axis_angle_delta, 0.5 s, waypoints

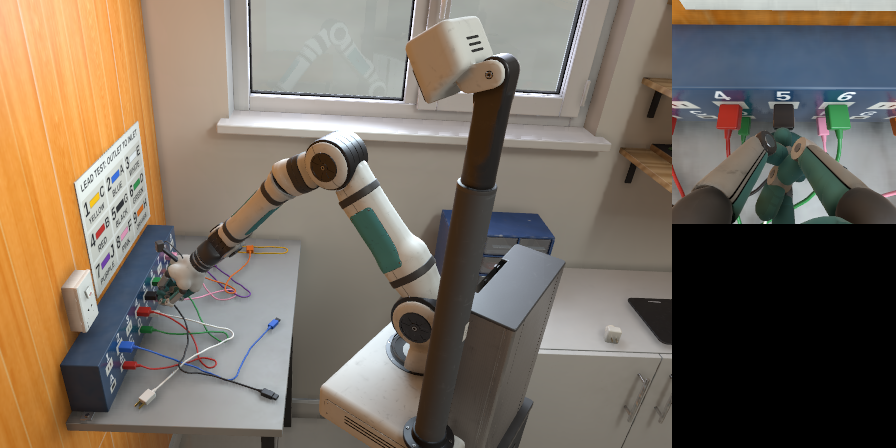R 720 173 93, 56 43 -71, -9 -82 -57, 11, tips 0 24 109, -23 9 81, 3 6 137, 4 -8 128, -9 -3 137. Base. Camera -285 824 944, 51 -72 -48, -80 -60 5

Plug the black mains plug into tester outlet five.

position: -0.2 -0.1 0.2; gripper: 2.8; thumb: 0.0 0.4 -0.9; index: 0.3 -0.2 1.3; middle: 1.1 1.3 1.0; ring: 0.4 -0.4 -0.6; little: -1.4 -0.5 0.9
base: -0.1 0.0 0.0
